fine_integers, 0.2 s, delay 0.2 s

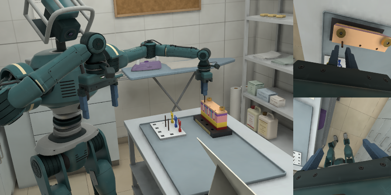R 396 -128 1229, 0 0 -100, 0 -100 0, 110. L 299 661 1034, -1 0 -100, 81 -59 -1, 18. Base. Camera 1110 -698 1573, -63 70 -33, 75 65 -6
39648,-12808,122932,31416,-1,-8,11000,29945,66055,103403,-27958,-14206,77,1842,0,0,0

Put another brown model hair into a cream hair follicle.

39628,-12820,122936,31418,0,-4,11000,26225,61106,103266,-30417,-7866,56,2142,0,-4,-1
